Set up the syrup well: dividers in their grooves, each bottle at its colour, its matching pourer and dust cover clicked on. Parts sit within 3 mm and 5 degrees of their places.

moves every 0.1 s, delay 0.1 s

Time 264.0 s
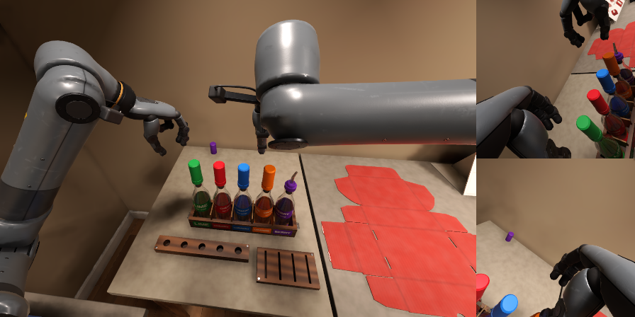C541 R514559342501600506512494599046t516516624i526578625m506578624r487540566e599519287 L459567344503600503434504425037t517480624i526427625m506427625r487460566e394584284 E508541

B500500446
B500500459
L499500499 B500500474
R498500500
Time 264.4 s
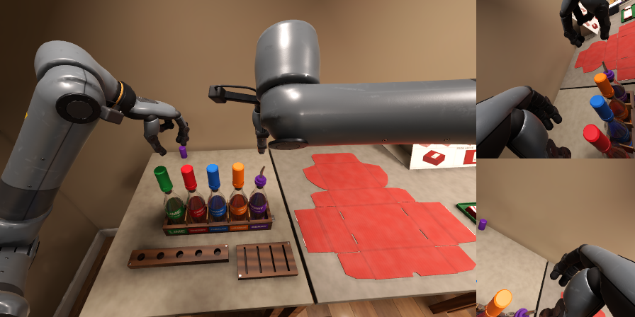C540 R514559342500600506512494599046t516516624i526578625m506578624r487540566e598520287 L459567344503600503434504425037t517480624i526427625m506427625r487460566e393584284 E508541

R496500500 L497500499
hold
hold
hold
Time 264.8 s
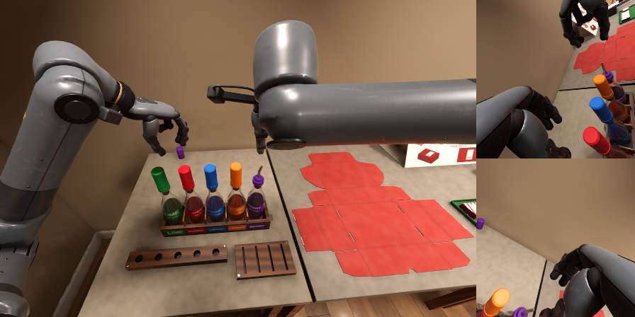C540 R513559342501600506512494599046t516516624i526578625m506578624r487540566e599519287 L459567343503600503434504425037t517480624i526427625m506427625r487460566e394584284 E508541

hold
hold
hold
hold
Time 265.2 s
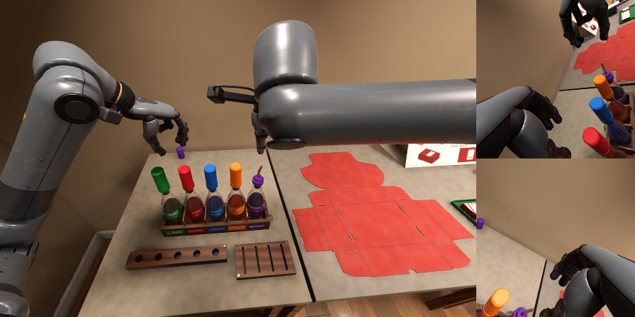C540 R513559342501600506512494599046t516516624i526578625m506578624r487540566e598519287 L459567343503600503434504425037t517480624i526427625m506427625r487460566e393584284 E508541

R507494499500499500500 L498500506500499500500t500503500i500497500m500497500
R517488497500498500500 L496501514500497500500
R531488494500496500500 L492507524500495500500
R542490493500495500500 L489515533500493500500
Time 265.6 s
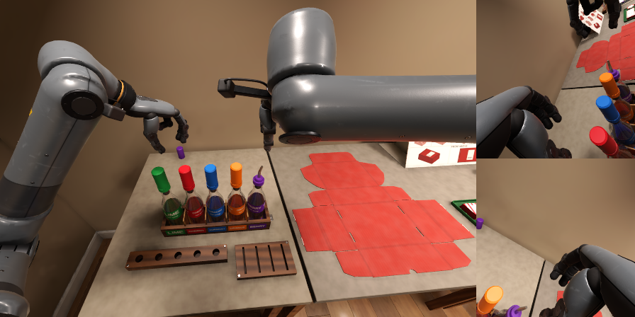C540 R521555341501600507509493599046t516516624i526578625m506578624r487540566e605520281 L457568350503600503437504422042t517483624i526424625m506424625r487460566e394583285 E508541

R548493492499495500500 L487522539501492500500
R550495492499495500500 L486526541501492500500
R551497491500494500500e527503446 L485528542501491500500
R550498491500494500500e522501443 L485528542501491500500
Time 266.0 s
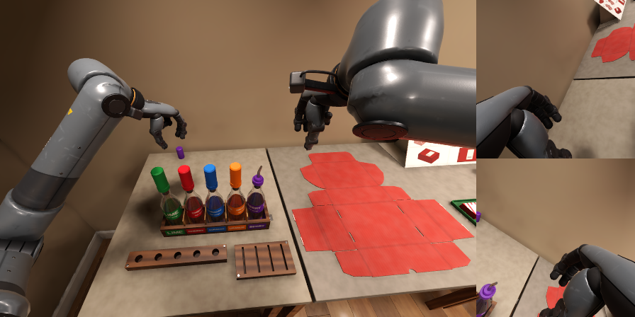C540 R540553338500600506501494600046t516516624i526578625m506578624r487540566e616522267 L451577365503600503446504416043t517483624i526424625m506424625r487460566e394584285 E508541

R550499491499495500500 L484528541501491500500
R549500492499495500500 L485528540501491500500
R547503493500495500500 L485529541501491500500
R542506494500495500500 L485530542501491500500
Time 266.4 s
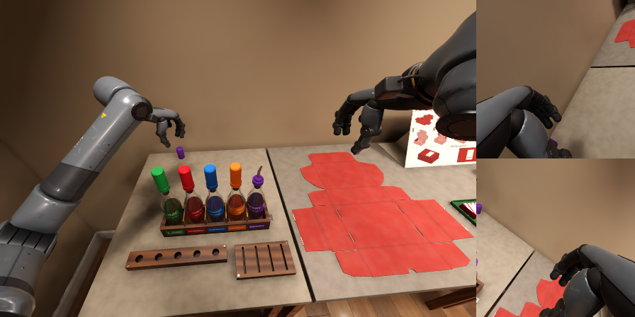C540 R564553334499600507492493599046t516516624i526578625m506578624r487540566e624523237 L444592386502600504459504409043t517483624i526424625m506424625r487460566e399585290 E508541

R529508495 L486530541501491500500
R516509497499498499500 L486529541502491500500
R506506499 L486530541502491500500
R501502501500500500500 L486531540501491500500
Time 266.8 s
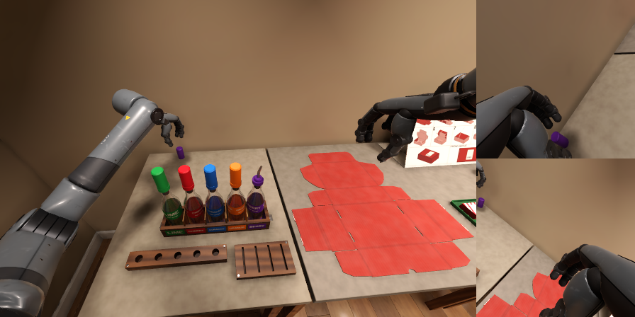C540 R573556332500600506488494599046t516516624i526578625m506578624r487540566e624523229 L437605404502600505472505404043t517483624i526424625m506424625r487460566e406585296 E508541

L486532539501491500500
R500500499 L488532538501492500500
L491530532501493501500
L493527525501493501500
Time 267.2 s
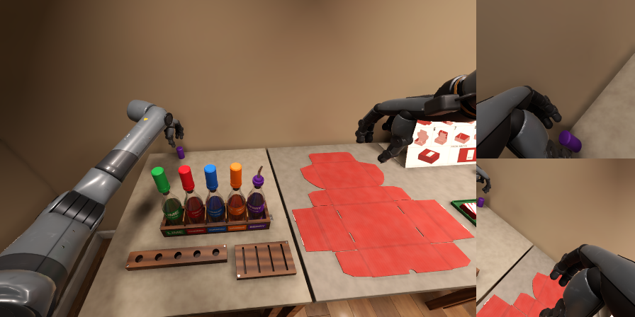C541 R573557332499600506488494599046t516516624i526578625m506578624r487540566e624523228 L432619420501600505484505401043t517483624i526424625m506424625r487460566e417582305 E508541

L496522515
R500500500 L499517505501498500500
L500510501
hold
